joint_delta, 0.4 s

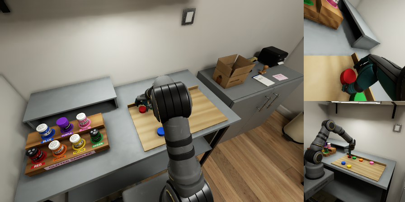R joints -3 29 -20 103 63 41 -94, 537 -24 885, -1 0 -100, 82 58 -1, 36, tips 13 6 105, 12 73 105, 6 37 62. Torso joints 510. Base. Camera 15 128 1485, 65 -27 -71, -38 -93 0

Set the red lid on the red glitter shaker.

R494510492504520498480475t500512500i500485500m500500500 B500500500
